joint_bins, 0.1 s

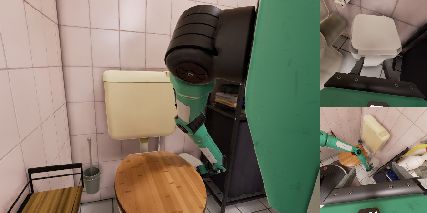R joints 93 20 -39 105 -82 92 -19, 478 18 1147, 17 73 -67, 91 15 40, 110. L joints 53 15 -114 40 -150 57 128, 676 339 296, 41 58 -70, 82 -58 0, 56. Torso joints 407. Camera -259 164 932, 87 43 -24, 45 -89 4

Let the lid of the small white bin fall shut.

128 128 128 128 128 128 128 255 128 129 128 134 126 133 132 131 128
